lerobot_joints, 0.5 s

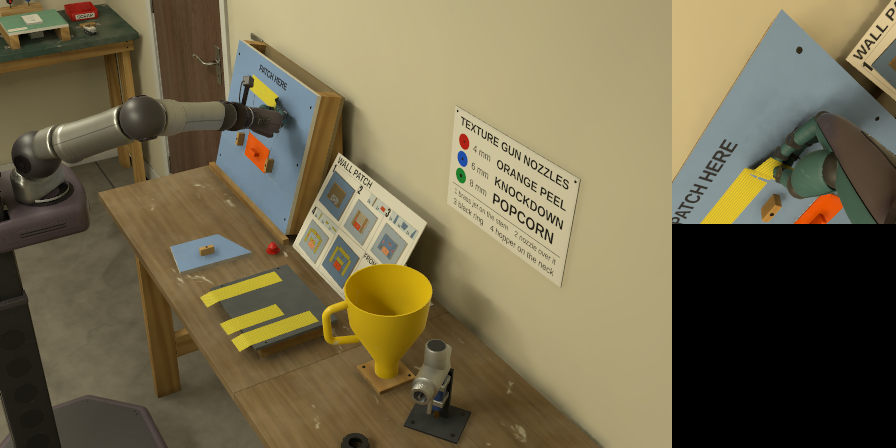R joints 51 64 70 97 32 -15 10, 721 54 342, 53 83 -20, 74 -56 -38, 0, tips 14 41 123, 24 50 125, 7 53 124, -10 43 56, -22 42 51. Torso joints 836. Base. Camera -215 -1934 1334, 42 74 -53, 87 -49 1
{"j1.pos": 51.2, "j2.pos": 64.4, "j3.pos": 69.5, "j4.pos": 97.2, "j5.pos": 31.9, "j6.pos": -15.0, "j7.pos": 10.1, "grip.pos": 0, "thumb_x.pos": 13.7, "thumb_y.pos": 40.7, "thumb_z.pos": 123.4, "index_x.pos": 23.8, "index_y.pos": 50.0, "index_z.pos": 125.2, "middle_x.pos": 6.6, "middle_y.pos": 53.2, "middle_z.pos": 124.0, "ring_x.pos": -10.0, "ring_y.pos": 43.1, "ring_z.pos": 55.9, "little_x.pos": -21.7, "little_y.pos": 42.1, "little_z.pos": 51.2, "t1.pos": 836.1, "forward.pos": 0.0, "left.pos": 0.0, "turn_left.pos": 0.0}

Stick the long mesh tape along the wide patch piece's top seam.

{"j1.pos": 46.9, "j2.pos": 54.6, "j3.pos": 60.7, "j4.pos": 95.3, "j5.pos": 42.5, "j6.pos": -7.6, "j7.pos": 11.8, "grip.pos": 0, "thumb_x.pos": 18.0, "thumb_y.pos": 51.8, "thumb_z.pos": 119.4, "index_x.pos": 22.7, "index_y.pos": 44.7, "index_z.pos": 123.1, "middle_x.pos": 5.6, "middle_y.pos": 45.2, "middle_z.pos": 120.0, "ring_x.pos": -10.3, "ring_y.pos": 42.5, "ring_z.pos": 56.1, "little_x.pos": -21.2, "little_y.pos": 41.6, "little_z.pos": 51.6, "t1.pos": 836.4, "forward.pos": 0.1, "left.pos": 0.0, "turn_left.pos": 0.0}
